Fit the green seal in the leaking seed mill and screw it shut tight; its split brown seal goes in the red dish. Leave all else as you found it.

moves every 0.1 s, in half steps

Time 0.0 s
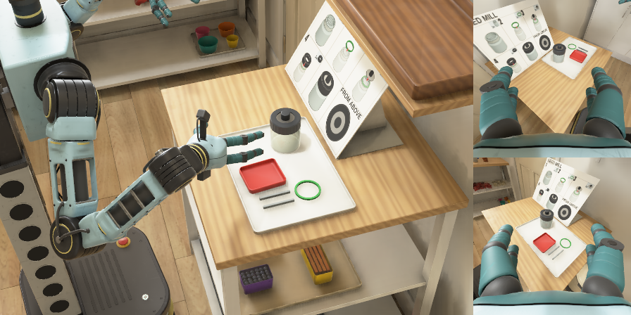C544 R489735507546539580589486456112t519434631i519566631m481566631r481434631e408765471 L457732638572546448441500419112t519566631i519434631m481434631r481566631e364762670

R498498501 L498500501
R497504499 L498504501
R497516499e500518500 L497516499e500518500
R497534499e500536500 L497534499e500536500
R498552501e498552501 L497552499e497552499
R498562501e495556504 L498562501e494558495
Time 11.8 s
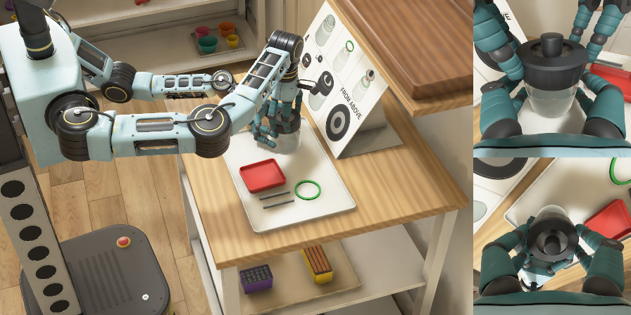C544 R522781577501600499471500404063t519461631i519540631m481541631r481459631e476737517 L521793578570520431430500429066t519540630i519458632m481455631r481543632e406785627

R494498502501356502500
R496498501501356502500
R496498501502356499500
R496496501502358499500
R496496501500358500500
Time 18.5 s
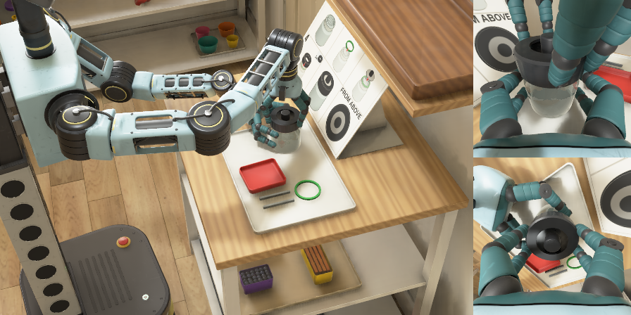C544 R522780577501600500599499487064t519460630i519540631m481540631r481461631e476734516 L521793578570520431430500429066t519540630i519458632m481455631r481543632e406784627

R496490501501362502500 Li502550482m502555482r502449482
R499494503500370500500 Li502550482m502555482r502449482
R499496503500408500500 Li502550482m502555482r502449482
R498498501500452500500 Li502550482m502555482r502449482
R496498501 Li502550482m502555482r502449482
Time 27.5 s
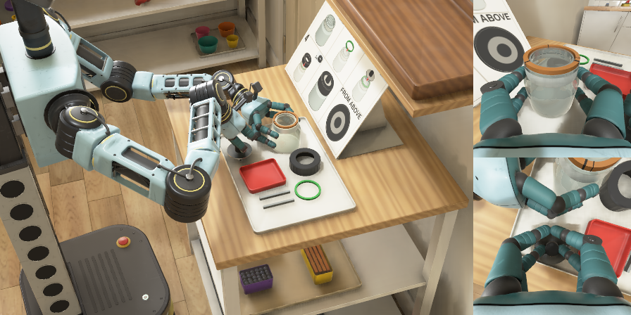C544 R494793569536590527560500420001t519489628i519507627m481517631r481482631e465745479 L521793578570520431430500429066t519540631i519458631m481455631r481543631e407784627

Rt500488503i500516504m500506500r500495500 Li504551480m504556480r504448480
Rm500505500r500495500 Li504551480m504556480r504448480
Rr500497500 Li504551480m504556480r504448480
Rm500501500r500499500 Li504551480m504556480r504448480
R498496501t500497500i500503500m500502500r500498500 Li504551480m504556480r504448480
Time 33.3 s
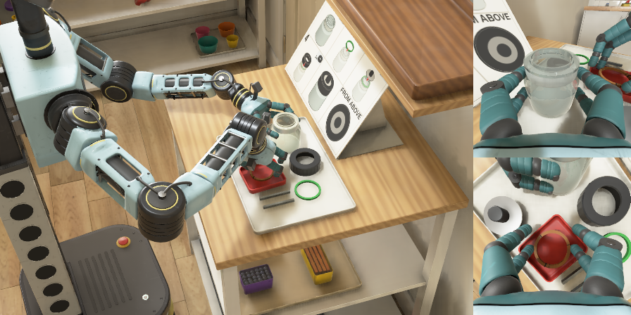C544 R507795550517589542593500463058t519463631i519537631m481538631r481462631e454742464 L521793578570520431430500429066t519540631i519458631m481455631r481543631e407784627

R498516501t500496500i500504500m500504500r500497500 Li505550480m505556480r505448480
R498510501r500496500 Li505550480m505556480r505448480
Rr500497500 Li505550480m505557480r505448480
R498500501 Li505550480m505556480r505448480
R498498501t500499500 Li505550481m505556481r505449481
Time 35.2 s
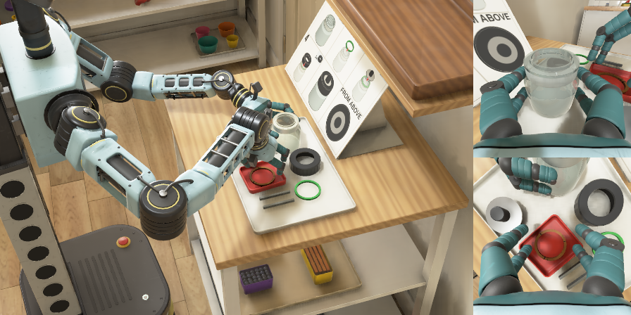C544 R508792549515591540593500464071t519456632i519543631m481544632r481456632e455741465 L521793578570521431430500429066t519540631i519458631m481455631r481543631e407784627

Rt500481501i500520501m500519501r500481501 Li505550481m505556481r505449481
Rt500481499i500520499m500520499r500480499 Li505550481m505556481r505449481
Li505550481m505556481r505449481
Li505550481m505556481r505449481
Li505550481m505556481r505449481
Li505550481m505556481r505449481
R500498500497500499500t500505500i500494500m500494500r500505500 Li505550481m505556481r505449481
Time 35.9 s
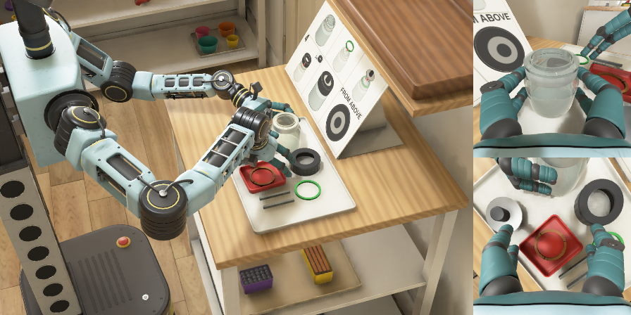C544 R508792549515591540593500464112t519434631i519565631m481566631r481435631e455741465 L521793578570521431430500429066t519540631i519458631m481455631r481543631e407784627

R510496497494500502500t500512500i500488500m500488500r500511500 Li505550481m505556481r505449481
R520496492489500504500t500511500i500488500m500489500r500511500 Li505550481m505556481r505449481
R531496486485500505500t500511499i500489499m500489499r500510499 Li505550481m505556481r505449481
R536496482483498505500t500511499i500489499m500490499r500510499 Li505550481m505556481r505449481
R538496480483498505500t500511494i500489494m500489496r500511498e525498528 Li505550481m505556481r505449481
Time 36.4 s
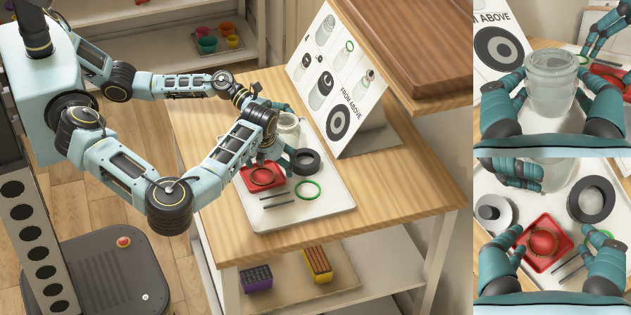C544 R512792547513594533593500464081t519451631i519549631m481550631r481449631e458742468 L521793578570521431430500429066t519540631i519458631m481455631r481543631e407784627

R538496480485498505500t500513487i500487488m500488489r500512491e526498530 Li505550481m505556481r505449481
R538496480485500505500t500516483i500483483m500482482r500515485e523496528 Li505550481m505556481r505449481
R540496481487500504500t500513486i500486485m500485484r500515483 Li505550481m505556481r505449481
R538498482487500504500t500506494i500495494m500495494r500511488 Li505550481m505556481r505449481
R538498482486500502500t500502498i500497496m500496496r500505494 Li505550481m505556481r505449481
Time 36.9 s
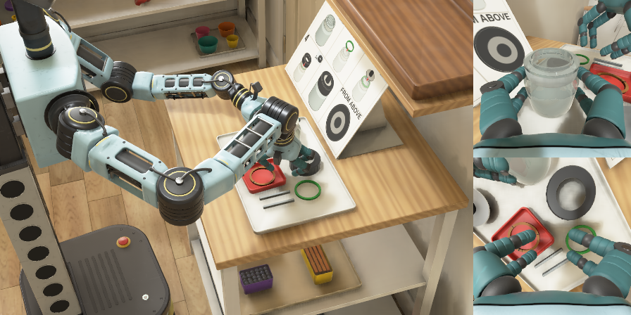C544 R521791542508597523594500465041t519472612i519529614m481529614r481470614e463741474 L521793578570521431430500429066t519540631i519458631m481455631r481543631e407784627

R538498480484500503500t500501500i500498499m500498499r500500501 Li505550481m505556481r505449481
R540498481484500503500t500505498i500493497m500492496r500504500 Li505550481m505556481r505449481
R540502481485498505500t500501499i500498499m500498499r500503498 Li505550481m505556481r505449481
R538504482485498505500t500503498i500494497m500494497r500508495 Li505550481m505556481r505449481
R538506480485498505500t500498501i500503500m500503500r500499499 Li505550481m505556481r505449481
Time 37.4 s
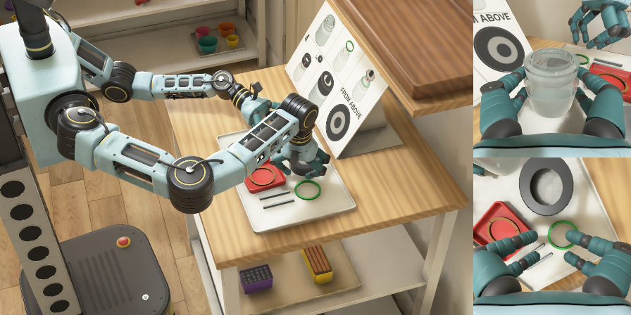C544 R530792537504599512594500466033t519475611i519524611m481525612r481475612e468741482 L521793578570521431430500429066t519540631i519458631m481455631r481543631e407784627

R536508480484500503500t500498501m500503500r500497500 Li505550481m505556481r505449481
R536510480484500503500i500504501 Li505550481m505556481r505449481
R533514484486500502500 Li505550481m505556481r505449481
R524518488489500504500 Li505550481m505556481r505449481
R513518494490500501500 Li505550481m505556481r505449481
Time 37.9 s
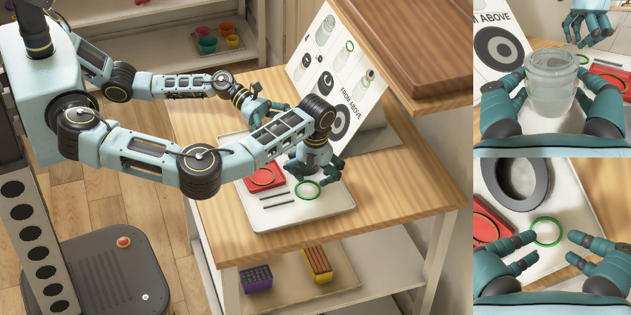C544 R537795533500600502594500466038t519473612i519527612m481527612r481473612e472741491 L521793578570521431430500429066t519540631i519458631m481455631r481543631e407785627

R504512499 Li505550481m505556481r505449481
Li505550481m505556481r505449481
Li505550481m505556481r505449481
R498498501 Li506550481m505556481r505449481
Li506550481m505556481r505449481
R498500501t500503497i500497497m500497497r500504497 Li506550481m505556481r506449481
R500508500t500508497i500492497r500508497 Li506550481m505556481r506449481
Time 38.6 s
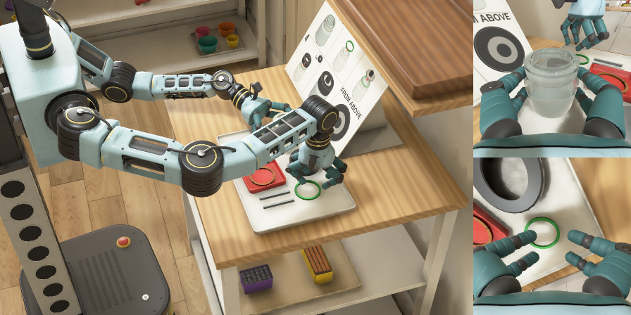C544 R538796533500600499594499466037t519474611i519527611m481527611r481473611e472741493 L521793578570521431430500429066t519540631i519458631m481455631r481543631e407784627

R501518497t500502498i500497498m500497498r500503498 Li506550481m506556481r506449481
R501526497501498502500t500504499i500496499m500496499r500504499 Li506550481m506556481r506449481
R501530496t500501500i500499500m500497500r500501500 Li506550481m506556481r506449481
R501532497t500504498i500495497m500496498r500505497 Li506550481m506556481r506449481
R499530498t500501500i500498500m500497500r500502500 Li506550481m506556481r506449481
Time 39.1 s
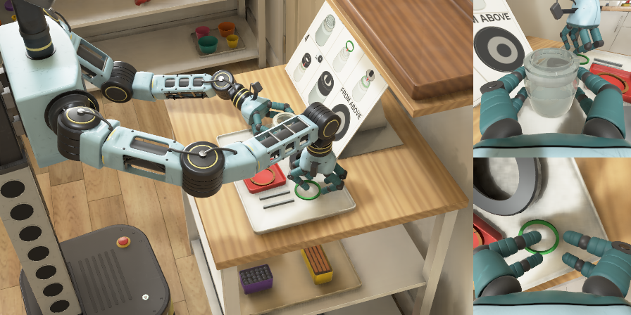C544 R539802532499600500594501467025t519480609i519521609m481522609r481479609e473743494 L521793578570521431430500429066t519540631i519458631m481455631r481543631e407784627

R498526501t500503499i500495498m500495498r500505498 Li506550481m506556481r506449481
R498520501t500499501i500501501m500501501r500499501 Li506550481m506556481r506449481
Rt500500501i500501501m500500501r500499501 Li506550481m506556481r506449481
Li506550481m506556481r506449481
Li506550481m506556481r506449481
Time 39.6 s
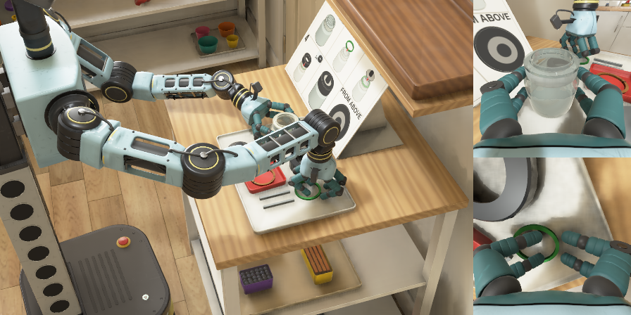C544 R539806532500600500594500467023t519481609i519520609m481520609r481481609e473745495 L521793578570521431430500429066t519540631i519458631m481455631r481543631e407785627

Li506550481m506556481r506449481
Li506550481m506556481r506449481
Li506550481m506556481r506449481
Li506550481m506556481r506449481
R496500501t500505500i500495500m500495500r500505500 Li506550481m506556481r506449481
Li506550481m506556481r506449481
Rt500505500i500495500m500495500r500505500 Li506550481m506556481r506449481
R498498501t500505500i500495500m500495500r500505500 Li506550481m506556481r506449481
Rt500505500i500495500m500495500r500505500 Li506550481m506556481r506449481
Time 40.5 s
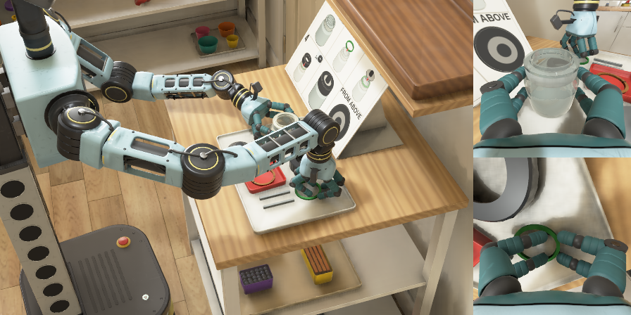C544 R539806532500600500594500467009t519488609i519513609m481513609r481487609e472745494 L521793578570521431430500429066t519540631i519458631m481455631r481543631e407784627

Rt500505500i500495500m500495500r500505500 Li506550481m506556481r506449481
Rt500505500i500495500m500495500r500505500 Li506550481m506556481r506449481
Rt500505500i500501500m500499500r500505500 Li506550481m506556481r506449481
R498500501t500501499i500498499m500499499r500501499 Li506550481m506556481r506449481
Rt500502497i500495497m500496497r500503497 Li506550481m506556481r506449481
Ri500494496m500494496r500504496 Li506550481m506556481r506449480
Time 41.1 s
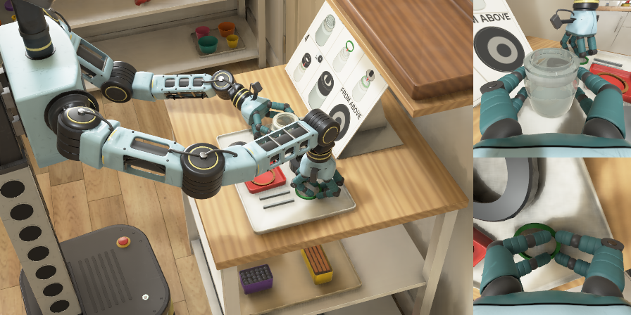C544 R539806532500600500594500467004t519491610i519511610m481511610r481490609e473745494 L521793578570520431430500429066t519540631i519458631m481455631r481543631e407784627

Rr500504497 Li506550481m506556481r506449480
Rm500495497 Li506550481m506556481r506449481
Li506550481m506556481r506449481
Li506550481m506556481r506449481
Li506550481m506556481r506449481
R498498501 Li506550481m506556481r506449481
R498492501 Li506550481m506556481r506449481
R498484501 Li506550481m506556481r506449481
R497468503 Li506549481m506556481r506449481
R494454508502502499500 Li506549481m506556481r506449481
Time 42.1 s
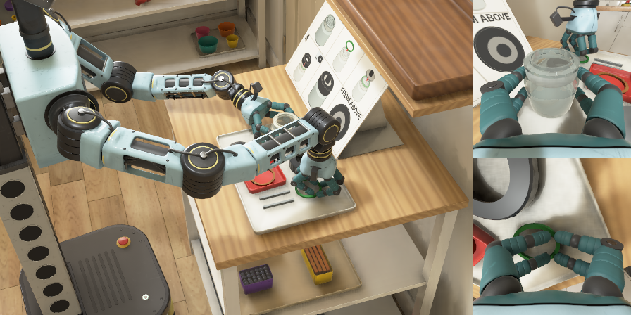C544 R539804532500600500594500467004t519491609i519511609m481510609r481490609e473744494 L521793578570521431430500429066t519540631i519458631m481455631r481543631e407785627

R491434524 Li506549481m506556481r506449481
R486418542500504500500 Li506549481m506556481r506449481
R480412563500506500500 Lt499466493i506549481m506556481r506449481
R474414579 Li506549482m506556482r506449481
R472424591500506500500 Li506549482m506556482r506449481
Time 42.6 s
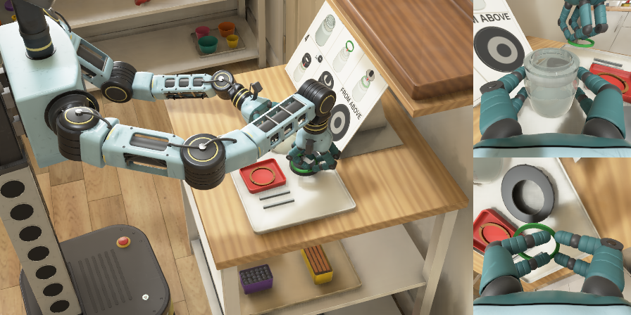C544 R536788541500600501593500464004t519491609i519511609m481510609r481490609e474739496 L521793578570520431430500429066t519540631i519458631m481455631r481543631e407785627

R470432597500506500500 Li506550481m506556481r506449481
R470442604500508500500 Li506550481m506556481r506449481
R469452608500508500500 Li506550481m506556481r506449480
R467472609500508500500 Li506550481m506556481r506449480
R470490604500508500500 Li506550481m506556481r506449480
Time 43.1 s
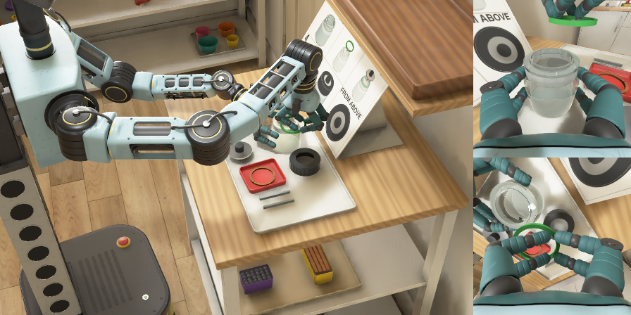C544 R530776563500600500591500459004t519491609i519511609m481510609r481490609e476734510 L521793578570520431430500429066t519540631i519458631m481455631r481543631e407784627

R474512579 Li506550481m506556481r506449481
R483526552502504499500 Li506550481m506556481r506449481
R491530524 Li506549481m506556481r506449481
R496524508 Li506549481m506556481r506449481
R498514501 Li506549481m506556481r506449481
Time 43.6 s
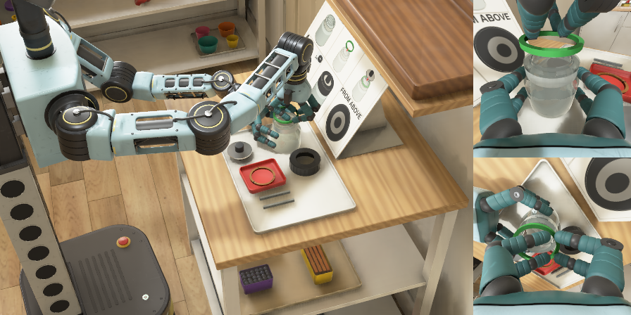C544 R527781574500600501590500456004t519491609i519511609m481510609r481490609e476736517 L521793578570520431430500429066t519540631i519458631m481455631r481543631e407785627

Li506549481m506556481r506449481
Li506549481m506556481r506449481
Li506549481m506556481r506449481
Li506549481m506556481r506449481
Li506549481m506556481r506450481
R496502501 Li506549481m506556481r506450481
R494506502 Li506549481m506556481r506450481
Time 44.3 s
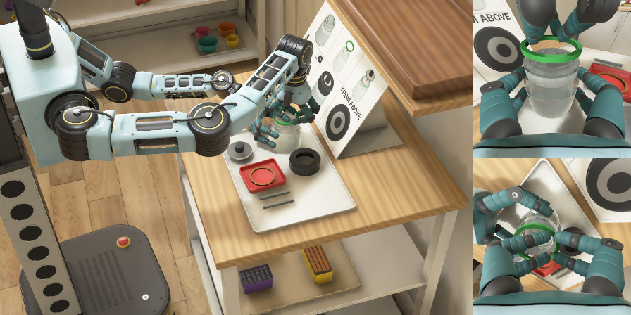C544 R527782574500600501590500457004t519491609i519511609m481510609r481490609e476736517 L521793578570520431430500429066t519540631i519458631m481455631r481543631e407784627

R496510501 Li506549481m506556481r506450481
R496510501 Li506549481m506556481r506450481
R498510501 Li506549482m506556482r506450482
R496508501i500496498r500505496 Li506549482m506556482r506450482
Li506549482m506556482r506450482
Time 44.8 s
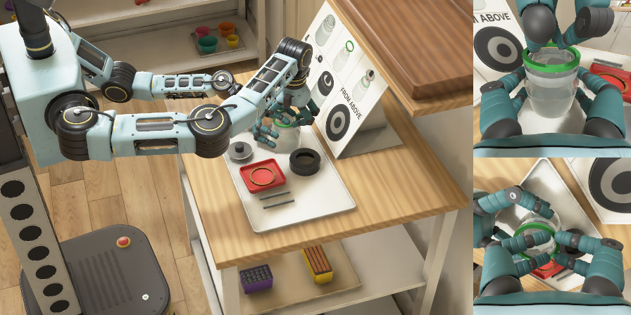C544 R527784575500600501590500457004t519491609i519511609m481510609r481490609e476737517 L521793578570520431430500429066t519540631i519458631m481455631r481543631e407785627

Li506549481m506556481r506450481
Li506549481m506556481r506449481
Li506549481m506556481r506449481
Li506549481m506556481r506450481
Ri500497498m500497497r500504497 Li506549482m506556482r506450482
Rt500501499i500499499m500499499r500501499 Li506549482m506556482r506450482
Rt500499500i500501500m500501500r500499500 Lt499467493i506549482m506556482r506450482
Rt500496500i500503500m500503500r500496500 Li506549481m506556481r506450481
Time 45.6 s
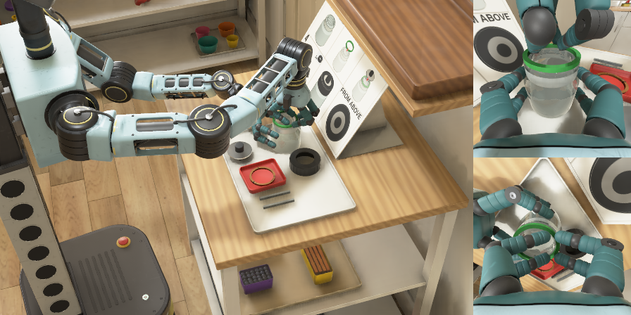C544 R527784575500600501590500457005t519490609i519511609m481511609r481489609e476737517 L521793578570520431430500429066t519540631i519458631m481455631r481543631e407785627

Rt500494500i500506500m500506500r500494500 Li506549481m506556481r506449481
Rt500493500m500506500r500494500 Li506549481m506556481r506449481
Rm500504500 Li506549481m506556481r506449481
Rt500498500 Li506549481m506556481r506450481
R498496501t500499500i500502500m500502500r500498500 Li506549481m506556481r506450481
R497486499m500501500 Li506549482m506556482r506450482
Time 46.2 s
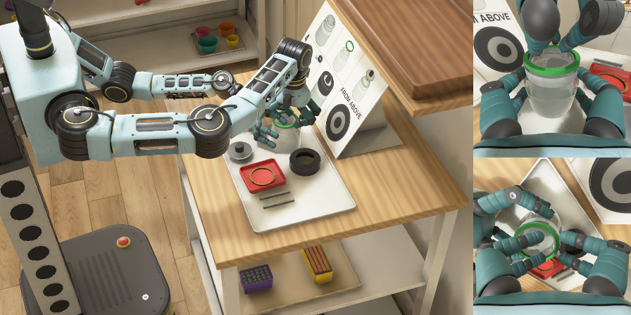C544 R527784575500600501590500457018t519483609i519517609m481517609r481483609e476737517 L521793578570520431430500429066t519540631i519458631m481455631r481543631e407784627

R494472495499504498500t500494500i500506500m500505500r500494500 Li506549482m506556482r506450482
R476464484506512492500t500492500i500508500m500508500r500492500 Li506549482m506556482r506450482
R452466473510522486500i500506500 Li506549481m506556481r506449481
R429480468517530482500m500504500 Li506549481m506556481r506449481
R413494469519534481500 Lt499466492i506549481m506556481r506449481
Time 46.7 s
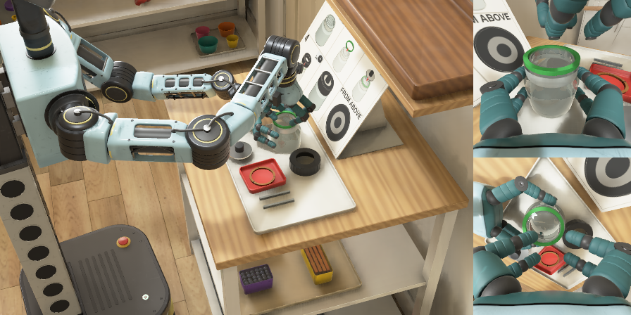C544 R521778571508600505585496447034t519475610i519525610m481525610r481475609e476737505 L521793578570520431430500429066t519540631i519458631m481455631r481543631e407785627

R405508477521534481500 Li506549481m506556481r506449481
R400518483522534483500 Li506549481m506556481r506450481
R402528489522534485500 Lt499467493i506549482m506556482r506450482
R408534495523532487500 Li506549482m506555482r506450482
R423536503522528489500 Li506549482m506555482r506450482
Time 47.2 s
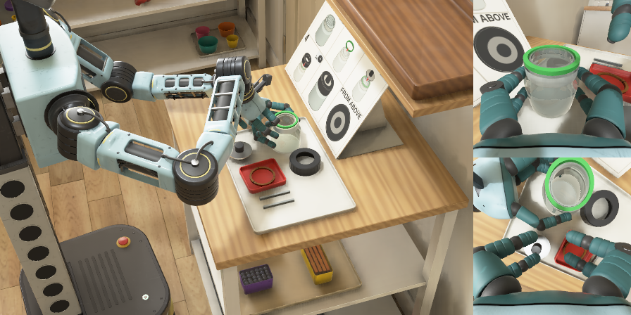C544 R502782568525595517568495427034t519475609i519525610m481525610r481475609e469742485 L521793578570521431430500429066t519540631i519458631m481455631r481543631e407784627

R442536508518522492500 Li506549482m506556482r506450482
R466530511513514494500 Li506549482m506556482r506450482
R482524510508508498500 Li506549482m506556482r506450482
R494512508504504499500 Li506549481m506556481r506450481
R497506503502502499500 Li506549481m506556481r506449481
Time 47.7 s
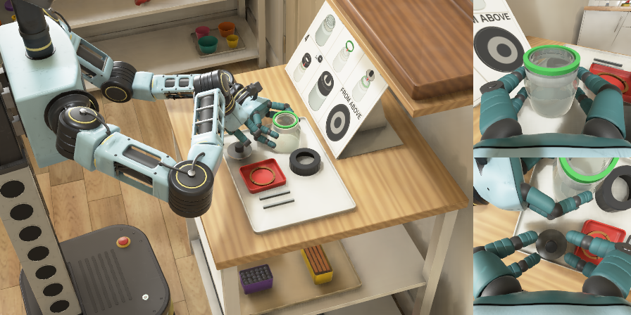C544 R495788569532592523560499420034t519475609i519525610m481525610r481475609e467745482 L521793578570521431430500429066t519540631i519458631m481455631r481543631e407784627

Li506549481m506556481r506449481
R498498501 Li506549481m506556481r506450481
Li506549482m506556482r506450482
R501500502 Li507549482m506555482r506450482
R503512503 Li507549482m506555482r506450482
R506528506 Li507549481m506556481r506450481
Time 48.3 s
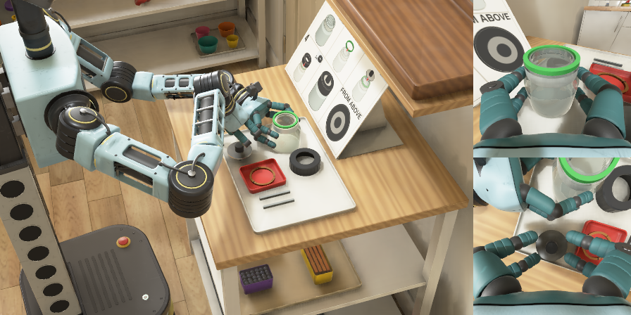C544 R495789570532592523559500420034t519475609i519525610m481525610r481475609e467745482 L521793578570521431430500429066t519540631i519458631m481455631r481543631e407784627

R505540509 Li507549481m507556481r506450481
R504544507t500506500i500495500m500495500r500506500 Li507549482m507556482r506450482
R501536504t500504500i500498500m500498500r500502500 Li507549482m507556482r507450482
R500526500t500503498i500495497m500495497r500505497 Li507549482m507555482r507450482
Rt500505500i500494500m500495500r500505500 Li507549481m507556481r507450481
